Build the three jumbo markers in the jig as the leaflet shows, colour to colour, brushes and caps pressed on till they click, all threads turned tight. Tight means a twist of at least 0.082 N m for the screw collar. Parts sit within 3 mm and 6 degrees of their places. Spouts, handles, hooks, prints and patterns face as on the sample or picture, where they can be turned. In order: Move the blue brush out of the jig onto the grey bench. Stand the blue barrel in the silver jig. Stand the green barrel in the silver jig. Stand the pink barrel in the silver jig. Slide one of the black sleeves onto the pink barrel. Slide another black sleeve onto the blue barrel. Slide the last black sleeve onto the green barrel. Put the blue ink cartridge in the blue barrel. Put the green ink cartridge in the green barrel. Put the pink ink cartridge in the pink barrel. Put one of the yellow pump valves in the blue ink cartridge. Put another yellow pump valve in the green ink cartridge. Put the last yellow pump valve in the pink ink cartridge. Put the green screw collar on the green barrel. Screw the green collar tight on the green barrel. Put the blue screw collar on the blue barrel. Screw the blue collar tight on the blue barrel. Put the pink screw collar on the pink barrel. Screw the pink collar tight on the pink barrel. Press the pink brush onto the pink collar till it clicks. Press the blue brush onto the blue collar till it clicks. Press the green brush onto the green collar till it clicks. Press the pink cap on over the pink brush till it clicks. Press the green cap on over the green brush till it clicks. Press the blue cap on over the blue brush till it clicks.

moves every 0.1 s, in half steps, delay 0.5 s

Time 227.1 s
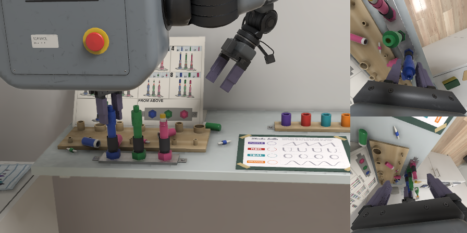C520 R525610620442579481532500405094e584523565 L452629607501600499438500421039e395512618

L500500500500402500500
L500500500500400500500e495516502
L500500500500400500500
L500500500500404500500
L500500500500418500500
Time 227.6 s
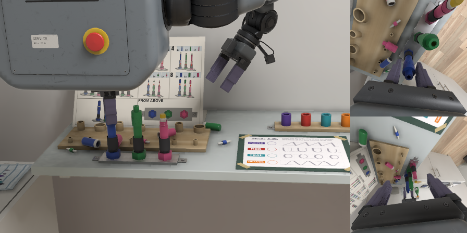C520 R525610620442579481532500405094e584523565 L452629607501600500530500404039e391519619

L500500500500436500481
L500500500500464500500
hold
hold
hold
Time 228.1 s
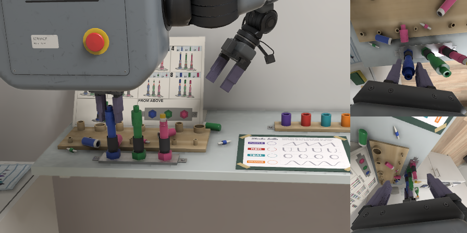C520 R525610620442579481532500405094e584523565 L452629607501600501591499459039e389524620

hold
hold
hold
L500500500500516500490
L500500500500538500500e510488498
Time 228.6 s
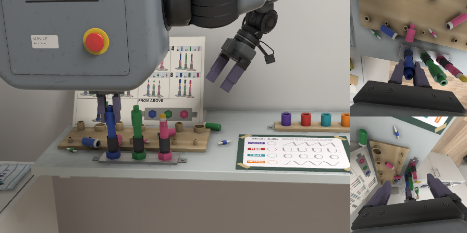C520 R525610620442579481532500405094e584523565 L452629607500600501599500489028e388526620

L500502500500564500500
L500502500500584500500
L500502500500594500500
L501502498500598500500e512478497
L501500498500596500500
L500500500500592500500
L500500500500574500500
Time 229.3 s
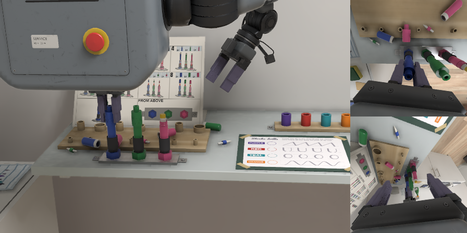C520 R525610620442579481532500405094e584523565 L452629607500600501593500462027e389524620

L500500500500550500500
L500500500500526500500
hold
hold
L500500500500504500512
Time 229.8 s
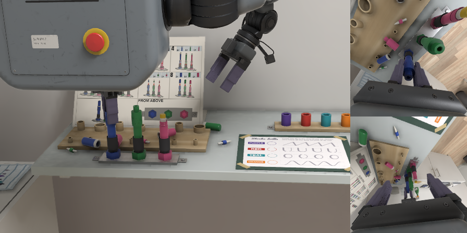C520 R525610620442579481532500405094e584523565 L452629607501600500529500404028e391519619

hold
hold
hold
hold
hold
hold
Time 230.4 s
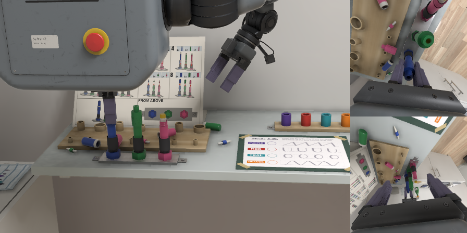C520 R525610620442579481532500405094e584523565 L452629607501600500507500400027e392518619

hold
L517492501
L531482503500498500500
L537458510497482501500
L533436515492466503500
L513434519489454504500e495468491
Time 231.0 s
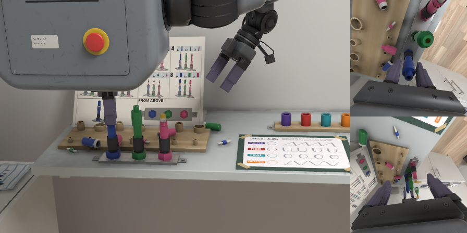C520 R525610620442579481532500405094e584523565 L452629607501600500506500400039e392518619

L494448522489446506500
L487482523489444506500
L487520523490444508500
L486554522489444510500
L486574522489444510500
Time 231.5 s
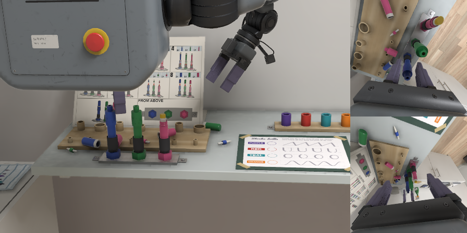C520 R525610620442579481532500405094e584523565 L459621609500600497519497402039e396514618

L486578522491444511500
L487574523492446514507
L487568523491446516500
L488562521491448516500
L490548517492460512500
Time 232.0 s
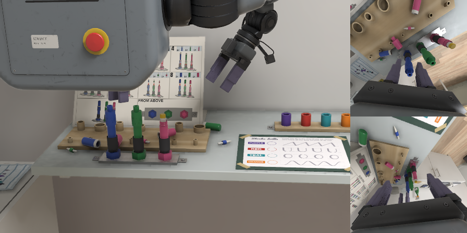C520 R525610620442579481532500405094e584523565 L457620615498599485567491427039e392518619

L493532510497472507500
L497514505500486504500
hold
hold
hold
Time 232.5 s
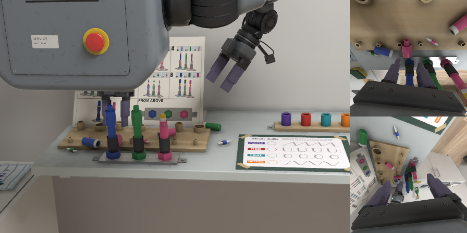C520 R525610620442579481532500405094e584523565 L453640622495596474596497472046e395535621

hold
hold
hold
L499510502498500499500
L497520501
L498526499e507510499
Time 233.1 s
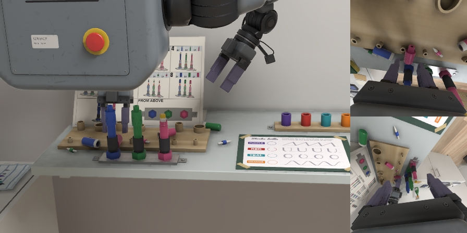C520 R525610620442579481532500405094e584523565 L452644623495596471599501484046e396539621

L500528500501500498500
L500526500
L500520500
L500510500
hold
L500500500
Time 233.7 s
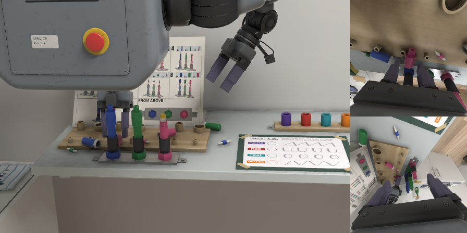C520 R525610620442579481532500405094e584523565 L452648623495595471599500484046e397541621

hold
hold
hold
L500500500500500500475
hold
hold
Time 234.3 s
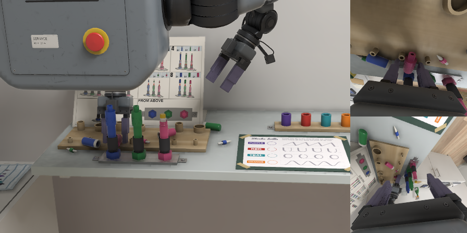C520 R525610620442579481532500405094e584523565 L452652623496596471599499484046e398543620

hold
hold
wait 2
L500500500500500500492
hold
hold
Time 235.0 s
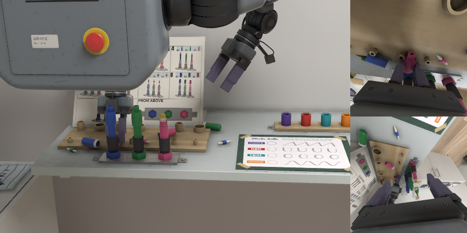C520 R525610620442579481532500405094e584523565 L452652623496596471599499484027e398543620

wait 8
L501480498498502499500
L505456498495510496500
L514436493490528484500
L525422485483544475500
L528418482481550469500
L529422480482550467500
L529424480483548466500
L531428481483548461500
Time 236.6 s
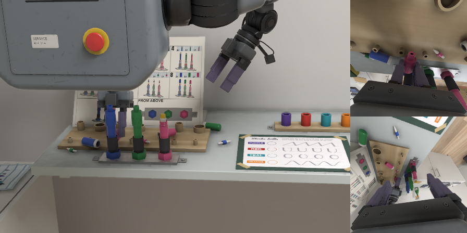C520 R525610620442579481532500405094e584523565 L453646623497595469597496478027e397540621

L528440482485548460500e502466496
L528452482486546458500
L528466482487546457500
L528474482488544455500
L528478482490542454500
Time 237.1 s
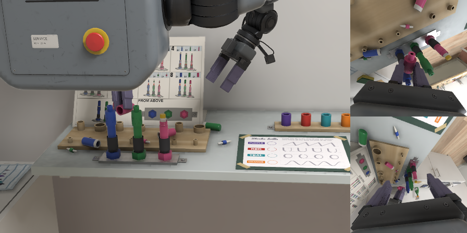C520 R525610620442579481532500405094e584523565 L461623617507588453571462440027e395529621

L527480484491540452500
L529478485492538450500
L530478483492536450500
L528484482493536448500
L527492484494534447500
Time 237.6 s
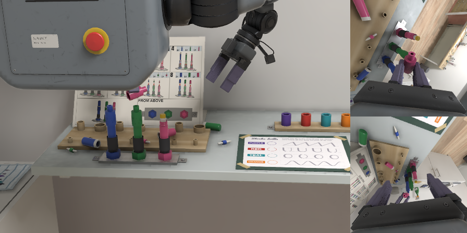C520 R525610620442579481532500405094e584523565 L469612612517576437517435426027e396523620

L527506484496530446500
L527518484497528444500
L527526484498526442500
L527534484498524442500
L527536484498524442500
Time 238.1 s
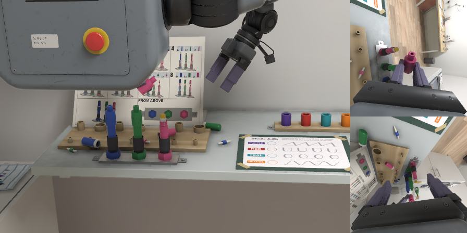C520 R525610620442579481532500405094e584523565 L476607608524562425464434434027e398525620

L526534486500520443500
L520526489499514453500
L512518492499508469500
L506510496500504485500
hold
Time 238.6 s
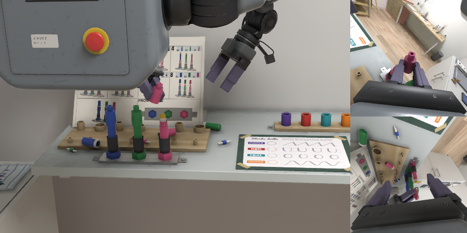C520 R525610620442579481532500405094e584523565 L484614603532542415416471454027e401535621

hold
L500500500500500500500
hold
hold
L500510500498500499500
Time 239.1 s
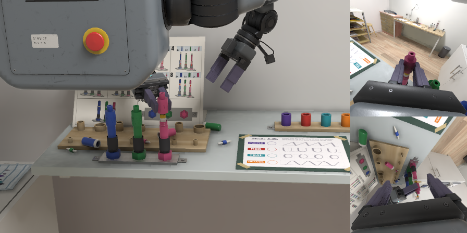C520 R525610620442579481532500405094e584523565 L488619601535531412407499463027e405546620

L500522500496500498500
L501528498
L500528500
L499524502
L500518500
L500510500
hold
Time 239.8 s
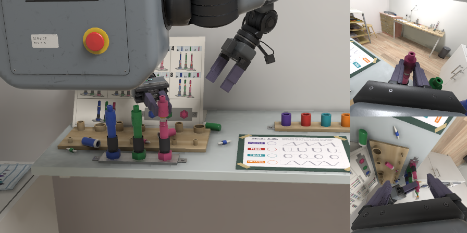C520 R525610620442579481532500405094e584523565 L488622601535530411407499463027e406548619

hold
L500506500502500501515
hold
hold
hold
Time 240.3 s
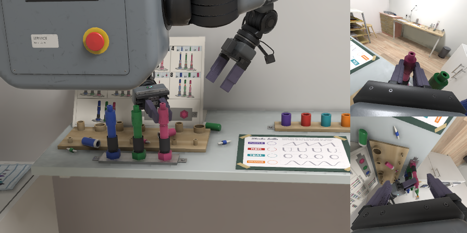C520 R525610620442579481532500405094e584523565 L488626601535529411407500463027e408552618

hold
L499502497
L500498500
hold
hold
